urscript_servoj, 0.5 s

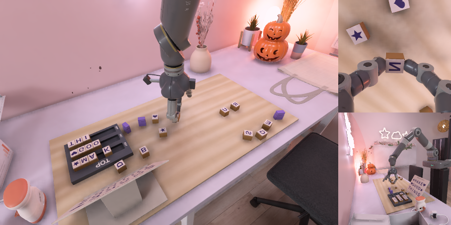R joints -6 46 -19 99 9 42 19, 626 -93 73, 3 -4 -100, 60 -80 5, 24, tips 0 -24 176, 30 113 166, 0 23 178, -30 111 167. Torso joints 764. Base. Camera 244 214 510, 61 -44 -66, -62 -78 -5
servoj([-0.1046, 0.7966, -0.3277, 1.7337, 0.1517, 0.7313, 0.3352])
rq_move(215)
set_thumb([0.000, -0.024, 0.176])
set_index([0.030, 0.113, 0.166])
set_middle([0.000, 0.023, 0.178])
set_ring([-0.030, 0.111, 0.167])
set_torso([0.764])
set_base([0.000, 0.000, 0.0000])

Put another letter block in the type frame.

servoj([-0.2458, 0.8122, -0.2824, 1.5924, 0.0194, 0.8215, 0.2648])
rq_move(240)
set_thumb([0.000, -0.020, 0.175])
set_index([0.030, 0.110, 0.168])
set_middle([0.000, 0.016, 0.176])
set_ring([-0.030, 0.107, 0.170])
set_base([0.000, 0.000, -0.0003])
